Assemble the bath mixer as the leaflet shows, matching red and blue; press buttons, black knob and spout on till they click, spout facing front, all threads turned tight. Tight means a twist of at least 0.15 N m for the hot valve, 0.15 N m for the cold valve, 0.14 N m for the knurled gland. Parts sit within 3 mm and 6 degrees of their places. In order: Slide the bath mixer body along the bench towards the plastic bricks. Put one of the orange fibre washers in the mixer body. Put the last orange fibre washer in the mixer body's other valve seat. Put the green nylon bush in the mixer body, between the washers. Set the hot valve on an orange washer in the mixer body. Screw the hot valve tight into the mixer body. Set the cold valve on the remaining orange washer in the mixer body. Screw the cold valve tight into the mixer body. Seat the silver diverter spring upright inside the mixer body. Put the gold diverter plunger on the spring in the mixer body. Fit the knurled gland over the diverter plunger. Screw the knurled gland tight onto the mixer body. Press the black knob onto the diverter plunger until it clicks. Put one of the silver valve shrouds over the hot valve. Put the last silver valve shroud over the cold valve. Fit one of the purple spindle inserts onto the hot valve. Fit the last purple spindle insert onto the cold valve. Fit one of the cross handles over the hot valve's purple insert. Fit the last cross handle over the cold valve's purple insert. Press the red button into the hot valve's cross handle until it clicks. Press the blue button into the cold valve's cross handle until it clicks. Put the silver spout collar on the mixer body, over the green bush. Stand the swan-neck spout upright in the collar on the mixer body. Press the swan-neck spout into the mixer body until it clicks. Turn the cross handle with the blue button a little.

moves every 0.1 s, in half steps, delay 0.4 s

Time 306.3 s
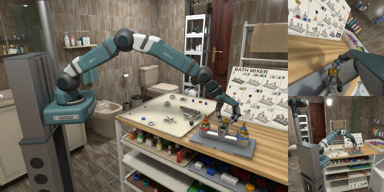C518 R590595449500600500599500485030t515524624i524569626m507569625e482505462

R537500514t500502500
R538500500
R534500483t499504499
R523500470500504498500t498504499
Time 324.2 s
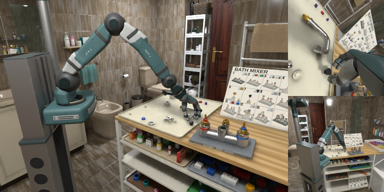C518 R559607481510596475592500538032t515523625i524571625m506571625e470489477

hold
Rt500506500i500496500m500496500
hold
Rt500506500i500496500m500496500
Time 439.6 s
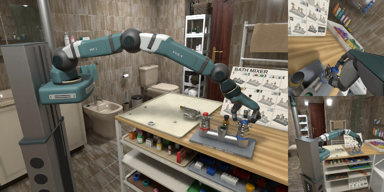C518 R599589427502600506594500466007t518530607i518561608m506545563e490506452

Rt500498500i500502500
Rt500495501i500504500
Rt499489500i499512499m500499503
Rt498485501i498517500m500499507
Rt498489501i498513501m500498507
Rm500500506
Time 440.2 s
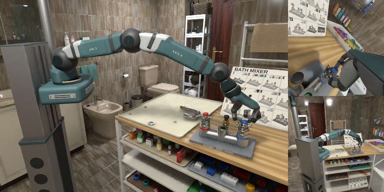C518 R599588427502600505594500466009t518529607i518563609m506545563e490506452

Rm500500505
hold
hold
Rm500500501
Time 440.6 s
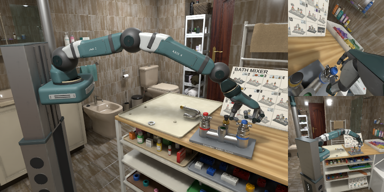C518 R599588427502600506594500466031t516515608i516579609m506543569e490506452

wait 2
R498486502
R491464505
R472450517500498500500
R442454536498494502500
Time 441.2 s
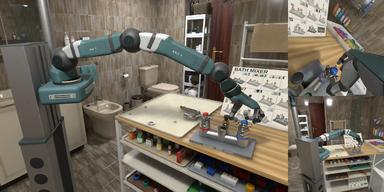C518 R599588427502600506594500466032t516514609i516579609m506543574e490506452

R418468552496490502500
R408484557496490502500
R406496557498490502500
R406502559498490504500
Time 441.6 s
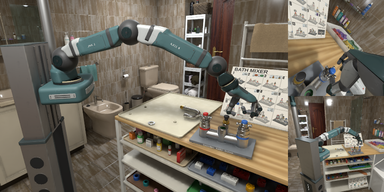C518 R596581429502600505594500467032t516514609i516579609m506543574e488498453

R406506561498488504500
R406510559498488504500
R408518559498488502500
R408524559498488502500
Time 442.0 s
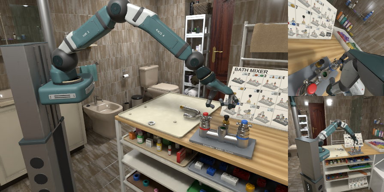C518 R577578441502600503597499474032t516514609i516579609m506543574e478476458

R410530559496486502500
R412534558496486502500
R412540556498486504500
R414546556498486504500
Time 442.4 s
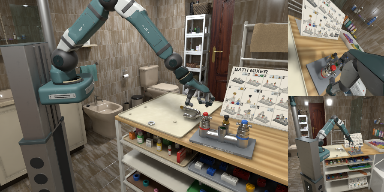C518 R557580453501600501598499482032t516514609i516579609m506543574e469465463

R416550556498484502500
R418552554498484500500
R418554554498484502500
R418556552498484502500
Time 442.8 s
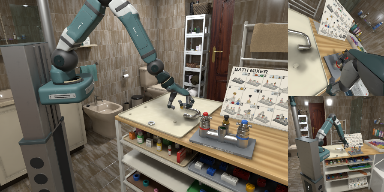C518 R539588464500600498600500493032t516514609i516579609m506543574e465460468

R420554552498482500500
R423554551498482500500
R438550542498486502500
R463542527500492502500
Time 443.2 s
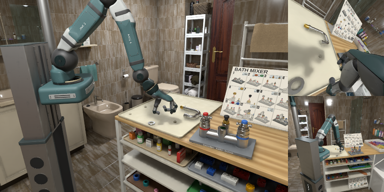C518 R522599475500600496600500504032t516514609i516579609m506543574e467461472

R485528513500496500500
hold
R500504502
R500500502
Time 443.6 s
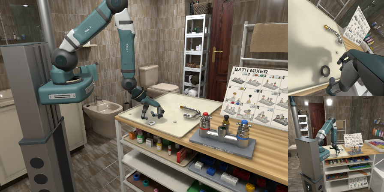C518 R508609484501600494599500515032t516514609i516579609m506543574e473468478

hold
hold
hold
R518500506505504494500
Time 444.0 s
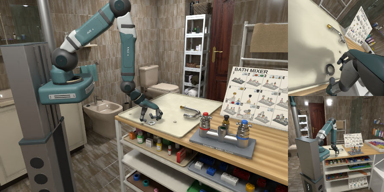C518 R507612485501600494599500516032t516514609i516579609m506543574e476471479

R535502512507506489500
R543508514510508485500
R541514514510508485500
R525518509507506491500
R512520503
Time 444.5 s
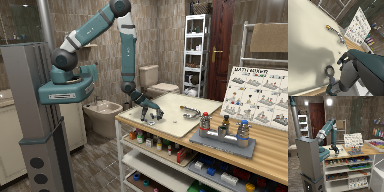C518 R509612486504600496599497514032t516514609i516579609m506543574e476472479

R508514501
R512506503
R520504504t500501500
R526504505500498498500
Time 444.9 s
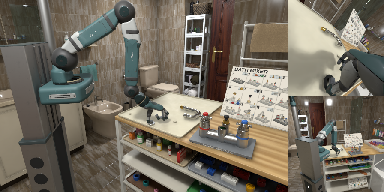C518 R516615488511599501599489510032t516514609i516579609m506543574e480477481

R527504507
R525504507
R522500504
R518494504
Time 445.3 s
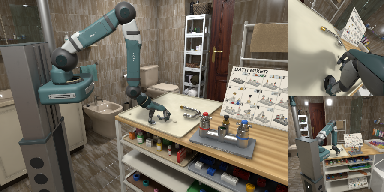C518 R519616489511599501599489510032t516514608i516579609m506543574e481478481

R512484501
R504474500
R500480500
R500492500
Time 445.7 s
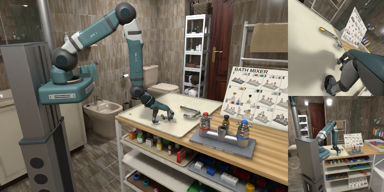C518 R524615490511599501599489510032t516515608i516579609m506543574e481479481

hold
hold
R492482497498498502500
R482468494495496506500
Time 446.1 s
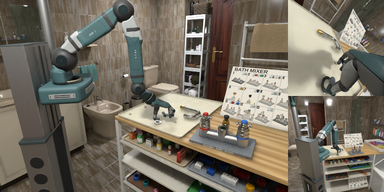C518 R525612490512599501599488510031t516515608i516579609m506543574e479476481

R461480486491494511500
R448506479488492517500
R460522482490494515500
R479524492
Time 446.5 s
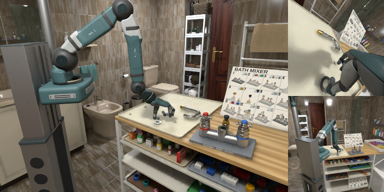C518 R524609490511599500599489511031t516515608i516579609m506543574e478474481

R492516497498498504500
hold
hold
R500500500
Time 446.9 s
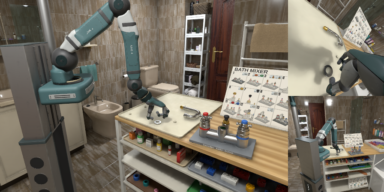C518 R515611486502600495599499516031t516515608i516579609m506543574e475470480

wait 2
R519500508505504492500
R537502514509508487500
R545510516512508485500
R541516514509508487500
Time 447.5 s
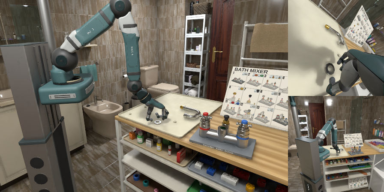C518 R515612486501600494599500517031t516515608i516579609m506543574e476472480

R525520509507504491500
R512518505
R510510503
R514506503
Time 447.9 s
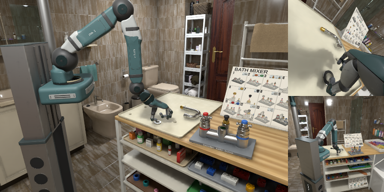C518 R522613489509600499599491512031t516515608i516579609m506543574e478475481

R522506504
R526504505
R524502504
R522496504
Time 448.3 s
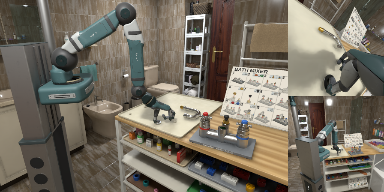C518 R525615490511599501599489510032t515515608i516579609m506543574e481479481

R512484503
R504474500
R500478500
hold
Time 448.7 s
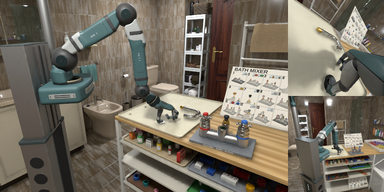C518 R530615491511599501599489510032t516514608i516579609m506543574e481479482

hold
hold
R494484497498498502500
R488470495494494503500
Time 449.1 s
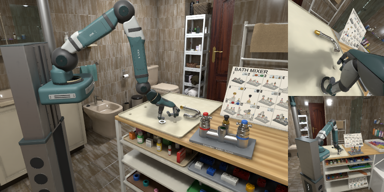C518 R531611491512599502599488511031t516515608i516579609m506543574e479476481

R479474492487488505500
R469494489483482508500
R467508487481480510500
R469514487481480508500
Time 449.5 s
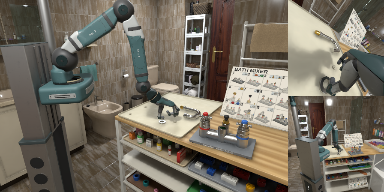C518 R531610491511599500599489512031t516515608i516579609m506543574e479475481

R477518490487486507500
R486520495494494503500
R496514498498498502500
hold
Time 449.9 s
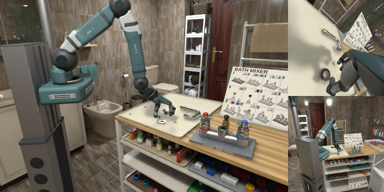C518 R524609488506599490597497525031t516515608i516579609m506543574e475471481

hold
R500500500
hold
hold
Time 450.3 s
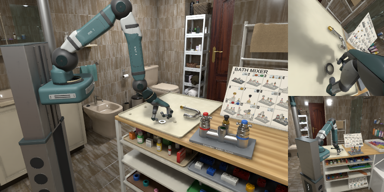C518 R522612487504599485595500530031t516515608i516579609m506543574e477472481

R499512508500498500500
R500522516500496500500
R501528514
R499524506
R500514502
hold
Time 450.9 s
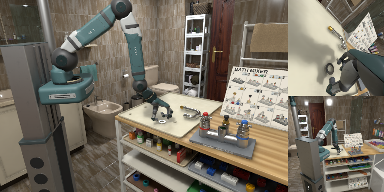C518 R522613487504599485595500530031t516515608i516579609m506543574e477473481

hold
Rt501504498i501495499
hold
Rt501504498
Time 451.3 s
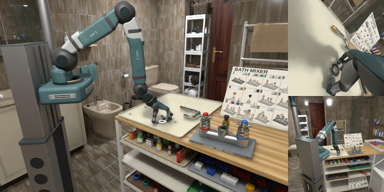C518 R522617489505599486595500531031t516515608i516579609m506543574e480477482

Rt501505500i501495500
Rt500504500i500495500
Ri500495500
Rt500502500i500495500
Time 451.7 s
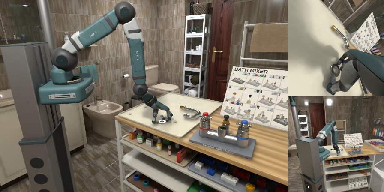C518 R522617489505599486595500531026t516518607i516575608m506543574e480478482

Rt500498500i500499500
Rt500501499i501497499m500500498
Rt500502499i501497498m500500497
Rt500503499m500500497
Rt500504499i500495499m500500497
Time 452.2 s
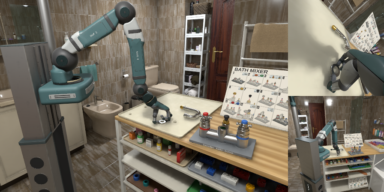C518 R522617489505599486595500531020t517522607i517570608m506543574e480478483

Rm500500497
Rm500500497
Rm500500497
R500496500
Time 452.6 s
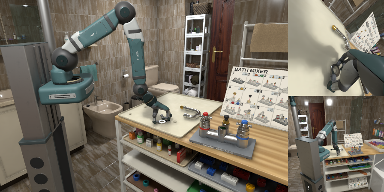C518 R522617489505599486595500531019t517522606i517569607m506543571e480478482

R500488500m500500497
R505474494
R513458487500504500500
R531444475500508500500m500501498
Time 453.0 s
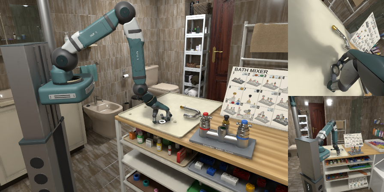C518 R522617489505599486595500531019t517523607i517569608m507543567e480478482

R548436459500510500500
R563430448500512500500
R568428442500514500500
R568430440500514500500
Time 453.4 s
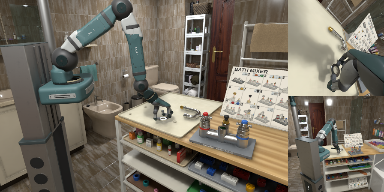C518 R524611488504599486595500530018t517523607i517569608m507543565e477473481

R570432439500514500500
R573438437500512500500
R575444435500512500500
R577454431500512500500
